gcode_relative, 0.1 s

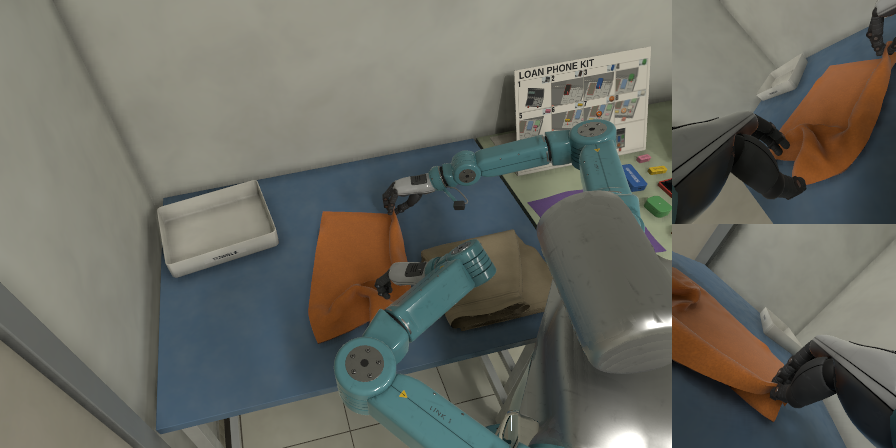R 569 -369 854, 38 18 -91, 82 38 42, 0, tips 14 37 125, 21 51 126, 5 53 126. L 434 -92 911, 8 1 -100, -99 -10 -8, 47, tips 15 -16 125, 21 -78 125, 4 -78 125. Base. Camera 265 451 1781, 34 -57 -75, -89 -45 -6

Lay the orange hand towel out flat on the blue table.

T2 G91 G1 X2.5 Y3.7 Z-4.4 A0.0 B0.3 C-1.3 S35.2
